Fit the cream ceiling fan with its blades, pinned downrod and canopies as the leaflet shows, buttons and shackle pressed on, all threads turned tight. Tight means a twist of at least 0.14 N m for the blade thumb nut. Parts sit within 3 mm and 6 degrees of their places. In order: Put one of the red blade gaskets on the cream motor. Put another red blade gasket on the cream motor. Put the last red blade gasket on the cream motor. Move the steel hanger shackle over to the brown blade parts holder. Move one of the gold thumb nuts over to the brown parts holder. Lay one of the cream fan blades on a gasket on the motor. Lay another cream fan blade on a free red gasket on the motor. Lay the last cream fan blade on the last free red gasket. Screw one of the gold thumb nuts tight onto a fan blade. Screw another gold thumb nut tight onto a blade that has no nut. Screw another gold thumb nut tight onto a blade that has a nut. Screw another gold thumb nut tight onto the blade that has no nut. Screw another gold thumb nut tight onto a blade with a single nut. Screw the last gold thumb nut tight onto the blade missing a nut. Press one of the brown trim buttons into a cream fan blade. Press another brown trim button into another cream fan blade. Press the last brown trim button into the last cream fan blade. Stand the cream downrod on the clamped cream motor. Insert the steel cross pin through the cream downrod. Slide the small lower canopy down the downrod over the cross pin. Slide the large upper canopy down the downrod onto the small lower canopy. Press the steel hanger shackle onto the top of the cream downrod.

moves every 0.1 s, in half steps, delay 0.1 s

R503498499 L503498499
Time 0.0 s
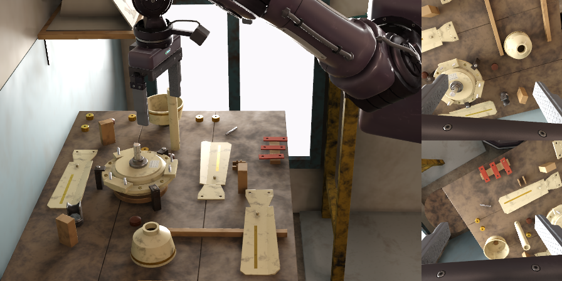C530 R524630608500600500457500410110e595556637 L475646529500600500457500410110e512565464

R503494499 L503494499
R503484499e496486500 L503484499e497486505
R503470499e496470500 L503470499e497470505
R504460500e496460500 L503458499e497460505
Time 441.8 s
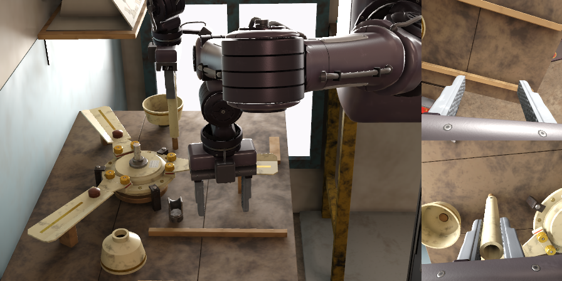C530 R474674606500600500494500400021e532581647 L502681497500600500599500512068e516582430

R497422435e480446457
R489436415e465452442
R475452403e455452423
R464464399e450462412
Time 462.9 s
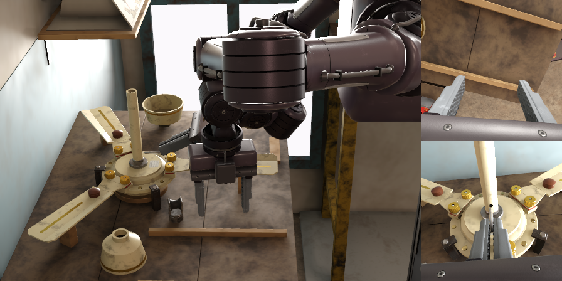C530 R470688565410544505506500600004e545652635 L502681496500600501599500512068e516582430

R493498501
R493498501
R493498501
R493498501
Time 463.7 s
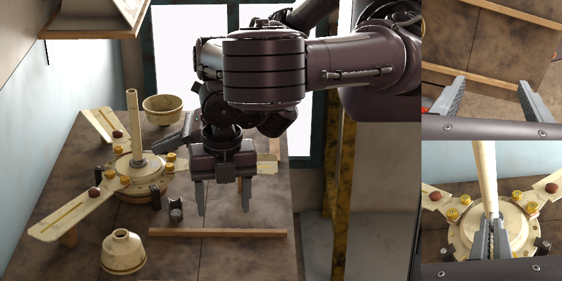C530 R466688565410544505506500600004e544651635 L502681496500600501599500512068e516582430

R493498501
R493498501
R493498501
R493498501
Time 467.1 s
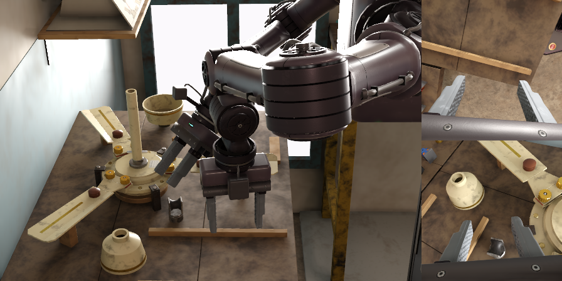C530 R472688532439568459450508587050e542650635 L507681484500600500599500512068e527585419

R458502418506478506500
R465506435504484502500
R473508453502490501500
R482508474501496503500
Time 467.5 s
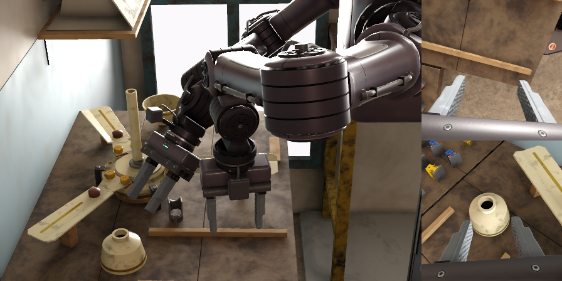C530 R462689513445569452435501576050e530650620 L508681484500600500599500512068e527585419

R491508488
hold
hold
hold
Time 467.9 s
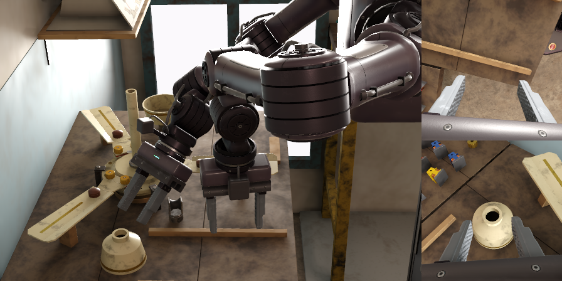C530 R459691509445568452434499575050e527650616 L508681484500600500599500512068e527585419

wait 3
R503498504
hold
R501498503
hold
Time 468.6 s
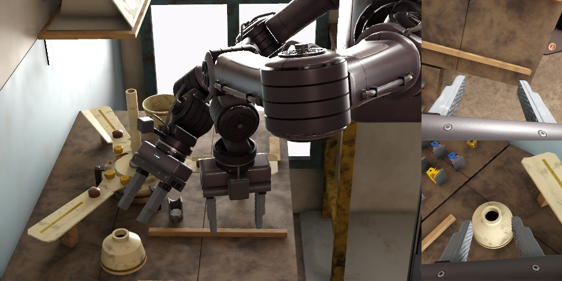C530 R459691509445568452434499575050e527650616 L508681484500600500599500512068e527585419

hold
R494508494
R487520486
R484524484
R484522484
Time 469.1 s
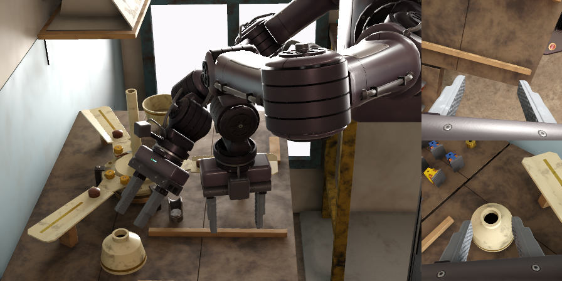C530 R457693508445568452434500575050e527650614 L508681484500600500599500512068e527585419

R485520485
R487516486
R494510494
hold
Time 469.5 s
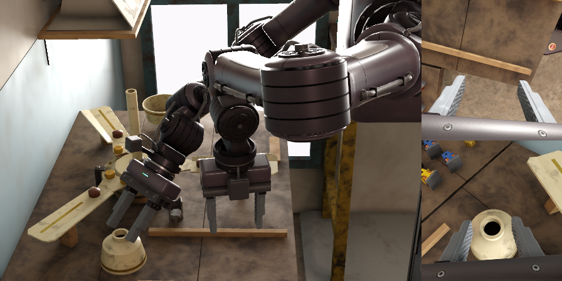C530 R454697504445568452434500575050e525651609 L508681484500600500599500512068e527585419

hold
R504498502498500499469
R502498501
hold
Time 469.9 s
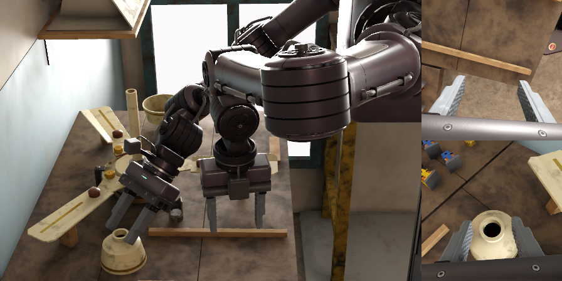C530 R453698504445568451434500575050e525651609 L508681484500600500599500512068e527585419

hold
hold
hold
hold
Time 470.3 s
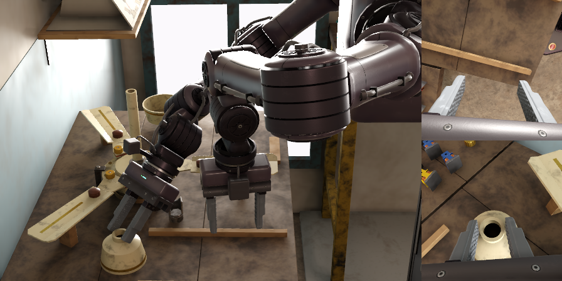C530 R453698504445568451434500575030e525651609 L508681484500600500599500512068e527585419

hold
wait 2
R504486502
R504470505
R510450507
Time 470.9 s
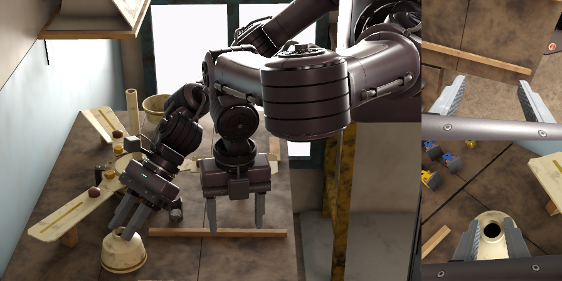C530 R453696504445568451434500575030e525651609 L508681484500600500599500512068e527585419

R520434513
R534418521e505496516
R545410527e507500517
R554406531e504498514
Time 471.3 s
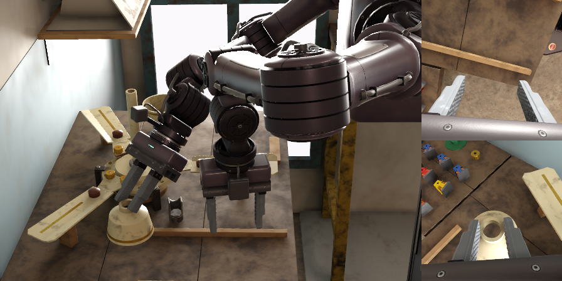C530 R459681507445568451434500575030e525649613 L508681484500600500599500512068e527585419

R559406534e500496504
R560406537
R560406537e470468497
R557404538e445422518
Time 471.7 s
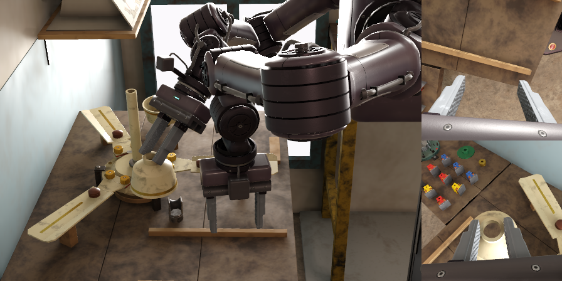C530 R471660515445568451434500575030e525648615 L508681484500600500599500512068e527585419

R551406541e435378540
R541412547e451360557
R528418554e479366568
R505428562499498502500e515394581
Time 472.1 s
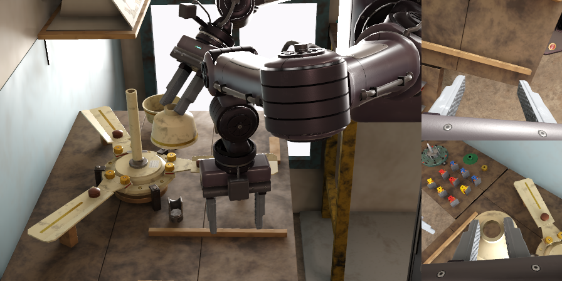C530 R481640524445568451434500575030e514625623 L508681484500600500599500512068e527585419

R482438570495498504500e548418592
R462448579492500507500e570454597
R448458588489500512500e587494591
R442468591488500514500e593524580
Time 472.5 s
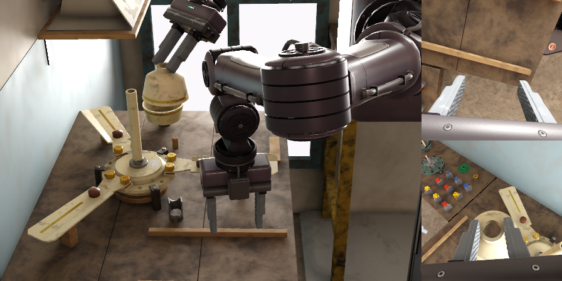C530 R475628540442563448433500575030e523607642 L508681484500600500599500512068e527585419

R440480590487500516500e596526566
R444502583487500516500e594522553
R451526574488500514500
R465556552493500510500
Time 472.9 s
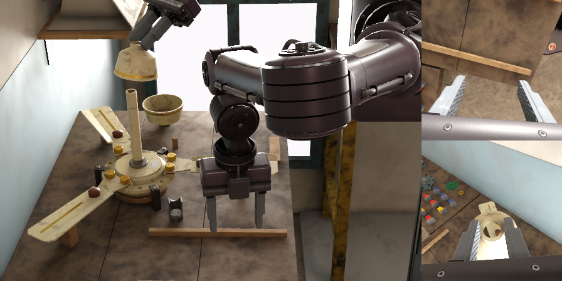C530 R462626559436551443433500574030e544611657 L508681485500600500599500512068e527585419

R478578532496500507500
R491582513
R500576504
R503554499
